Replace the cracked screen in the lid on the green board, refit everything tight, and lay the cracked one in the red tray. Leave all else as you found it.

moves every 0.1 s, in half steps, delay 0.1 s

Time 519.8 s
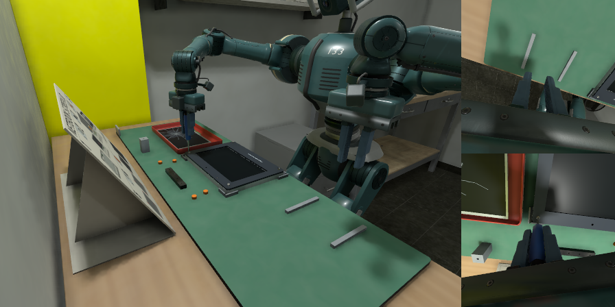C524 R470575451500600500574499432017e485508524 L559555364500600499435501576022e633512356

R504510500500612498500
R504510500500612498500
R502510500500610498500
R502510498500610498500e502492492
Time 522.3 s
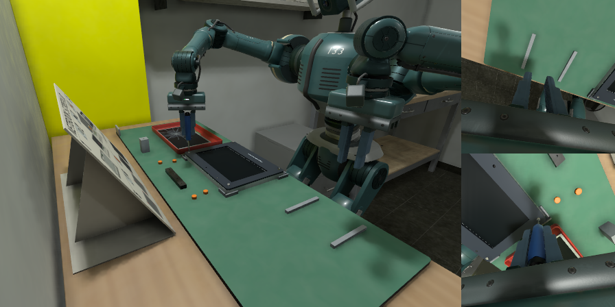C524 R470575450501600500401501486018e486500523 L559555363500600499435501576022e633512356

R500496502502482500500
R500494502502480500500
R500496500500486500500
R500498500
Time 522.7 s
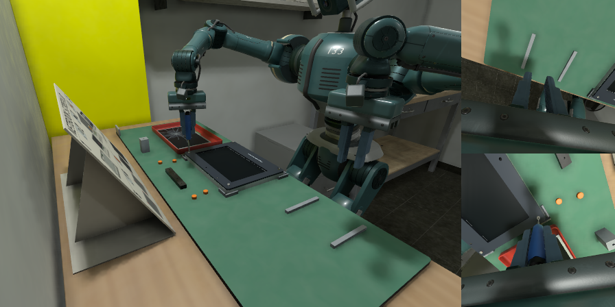C524 R470575451501600500404501473018e486501523 L558555363500600499435501576022e633512356

hold
hold
R500490500
R502482502500498500500
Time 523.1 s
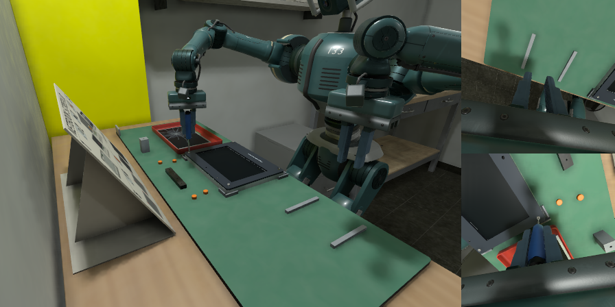C524 R470574451501600500404501473018e486500523 L558555363500600499435501576022e633512356

R520484513500490500500
R543492529500482500500
R565496542500474500500
R580496551500468498500e506480556
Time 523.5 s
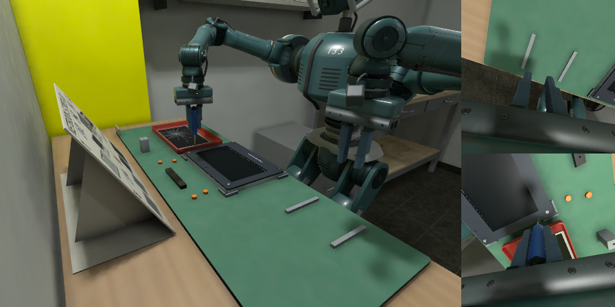C524 R476572455501600500407500463018e487498527 L558555363500600499435501576022e633512356

R588494557500464498500
R590494557500464498500
R584496553502466500500
R574496548502470500500
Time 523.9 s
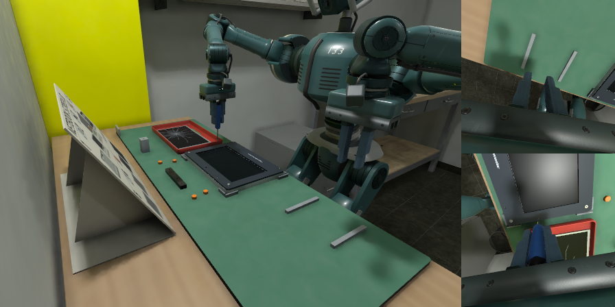C524 R495570467501600499420500440018e488495539 L559555364500600499435501576022e633512356

R557496536502476498500
R541498527500482498500
R520500513
R506500504500498500500
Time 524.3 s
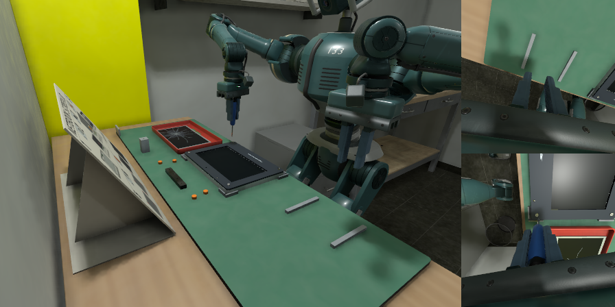C524 R506569475501600499430500428018e489494546 L559555363500600499435501576022e633512356

hold
hold
R500500500500454500500e500500498
R500500500500408500500
R500500500500392500500
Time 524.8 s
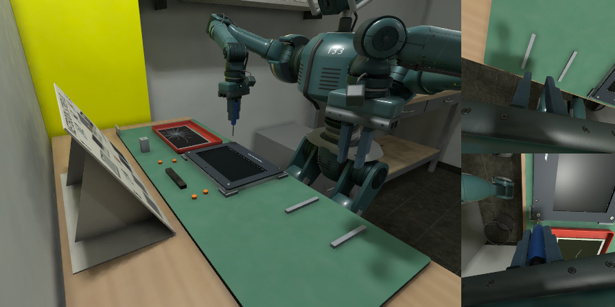C524 R506569475501600500449500414018e489495546 L558555363500600499435501576022e633512356

R500500502500392500500
R500500502500392500500e498510504
R500500502500392500500
R500500502500392500500
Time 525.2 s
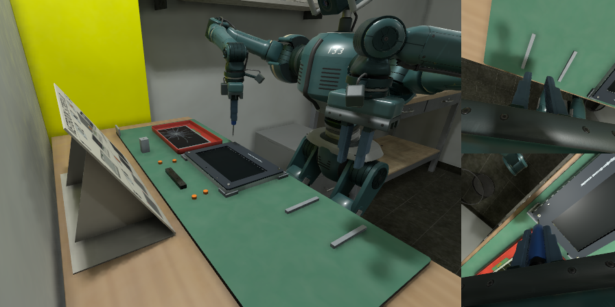C524 R506569475501600500518500402018e488497547 L558555364500600499435501576022e633512356

R500500502500392500500
R498500500498390500500e498510504
R498500500500392500500
R498498500500392500500
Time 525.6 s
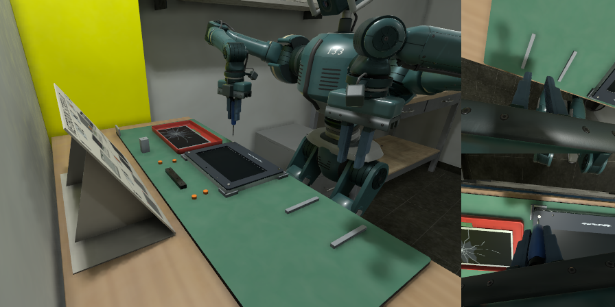C524 R506569475501600500584499446018e488500548 L558555363500600499435501576022e633512356

R498500500500390500500
R498500500500390500500e498506502
R498500500500392500500
R500500500500392500500
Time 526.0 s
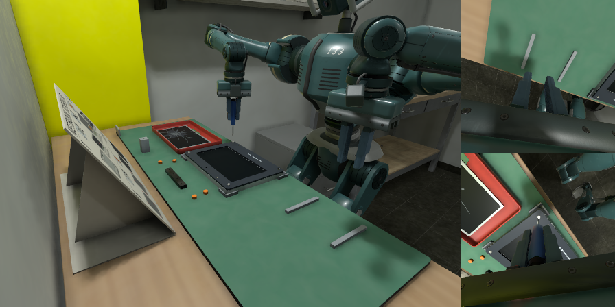C524 R506569475501600500594499534018e487503548 L558555363500600499435501576022e633512356

R500500500500390500500
R500500498500390500500e498506500
R500500498500392500500
R498500498500392500500
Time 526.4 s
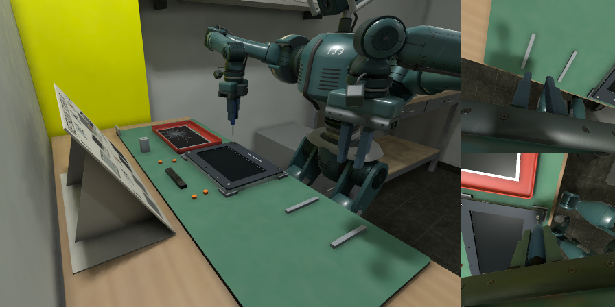C524 R506569475501600500549500587018e487505548 L558555364500600499435501576022e633512356

R498500498500398500500e498506498
R500500500500436500500
R502500500500478500500
hold
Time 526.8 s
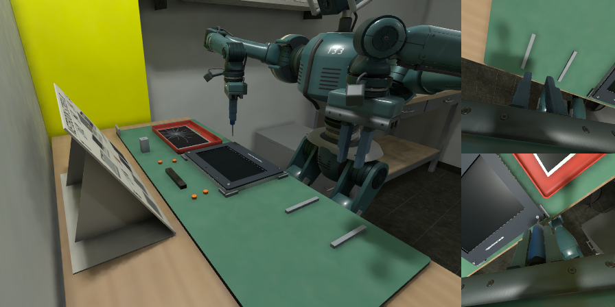C524 R505569475501600500483500599018e486506548 L558555363500600499435501576022e633512356

hold
R500508498500498500500
R500516498
R500520498500498500500
